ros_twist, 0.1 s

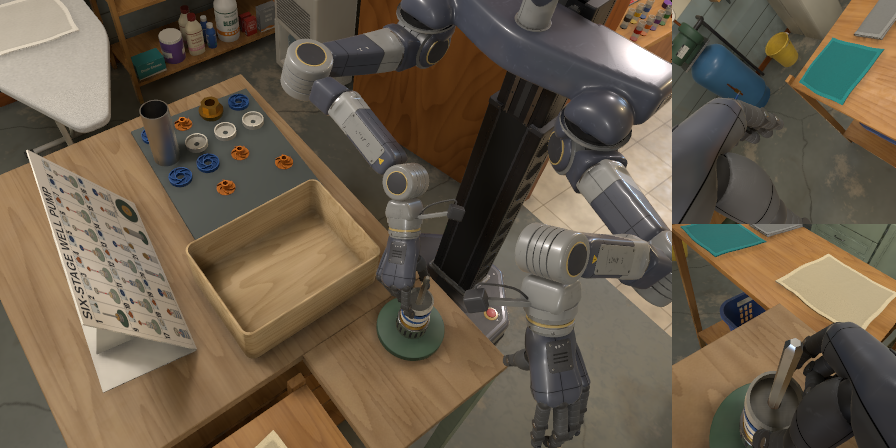R 457 178 135, -15 40 -90, 94 35 -1, 39, tips 16 8 124, 15 79 125, 7 45 63, -10 43 56, -22 42 51. L 556 438 330, -1 0 -100, -50 -87 0, 96, tips 15 12 123, 21 -106 124, 4 -106 125, -13 -107 122, -28 -104 102. Base. Camera 965 438 1126, -42 -41 -81, -74 67 5

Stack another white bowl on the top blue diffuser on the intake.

right_twist: {linear: {x: 0.014, y: -0.087, z: 0.050}, angular: {x: 0.00, y: 0.00, z: 0.00}}
right_gripper: {position: 0.045}
right_thumb: {thumb_x: -0.001, thumb_y: -0.017, thumb_z: 0.000}
right_index: {index_x: 0.000, index_y: 0.036, index_z: 0.000}
right_middle: {middle_x: 0.000, middle_y: -0.006, middle_z: 0.026}
right_ring: {ring_x: 0.002, ring_y: -0.004, ring_z: 0.017}
right_little: {little_x: -0.004, little_y: -0.010, little_z: 0.009}
left_twist: {linear: {x: 0.000, y: 0.000, z: 0.000}, angular: {x: 0.00, y: 0.00, z: 0.00}}
left_gripper: {position: 0.096}
left_thumb: {thumb_x: 0.000, thumb_y: 0.000, thumb_z: 0.000}
left_index: {index_x: 0.000, index_y: 0.000, index_z: 0.000}
left_middle: {middle_x: 0.000, middle_y: 0.000, middle_z: 0.000}
left_ring: {ring_x: 0.000, ring_y: 0.000, ring_z: 0.000}
left_little: {little_x: 0.000, little_y: 0.000, little_z: 0.000}
cmd_vel: {linear: {x: 0.000, y: 0.000}, angular: {z: 0.00}}
